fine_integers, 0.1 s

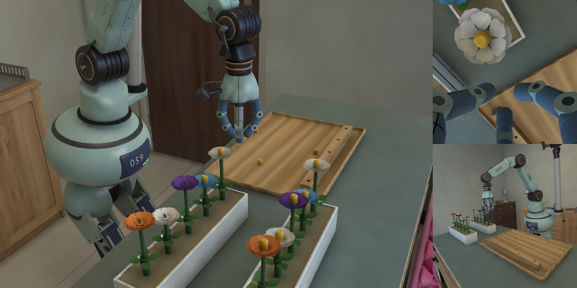R 482 -121 218, 0 0 -100, -42 91 -1, 22, tips 0 -20 147, 17 9 146, -16 9 147. Base. Camera 918 -985 699, -44 77 -46, 87 48 -3
48210,-12056,21802,-6780,30637,-71,2234,0,-1969,14668,1653,937,14632,-1647,909,14677,0,0,0

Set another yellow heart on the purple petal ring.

47584,-7183,19102,-6818,30630,44,2229,0,-1869,14668,1638,952,14705,-1657,928,14675,1,-23,0
